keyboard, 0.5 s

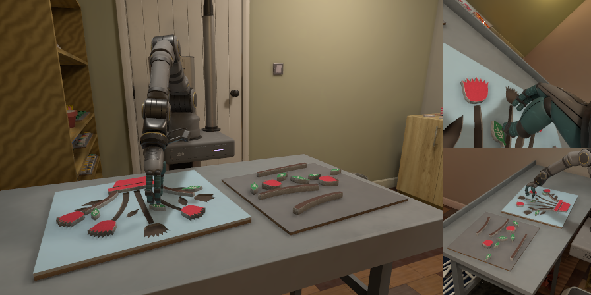R -156 268 610, 0 100 0, 1 0 -100, 33, tips 13 17 105, 18 62 106, 3 62 105. Base. Camera 329, 0 24 97, 100 2 0

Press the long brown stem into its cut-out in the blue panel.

> d109 r3 w40 q5 x4 thumb 0 1 0 middle 0 -1 0
